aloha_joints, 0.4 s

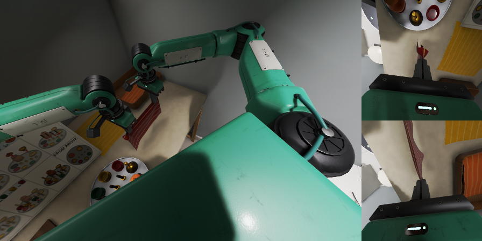R joints 91 39 -93 113 -90 88 -43, 521 -138 922, 0 0 -100, 89 45 0, 2. L joints 87 24 -89 120 -93 91 -142, 430 21 920, 0 0 -100, 85 53 0, 2. Torso joints 583. Base. Head -32 57. Camera 115 -37 1360, 46 -29 -84, -53 -85 0
[1.516, 0.412, -1.553, 2.088, -1.622, 1.590, -2.477, 0.02, 1.592, 0.681, -1.625, 1.967, -1.577, 1.528, -0.755, 0.02, 0.583, 0.000, 0.000, 0.000, -0.555, 0.996]

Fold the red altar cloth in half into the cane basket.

[1.550, 0.395, -1.531, 2.021, -1.595, 1.617, -2.504, 0.00, 1.614, 0.662, -1.600, 1.880, -1.553, 1.547, -0.840, 0.00, 0.583, 0.000, 0.000, 0.000, -0.555, 0.996]
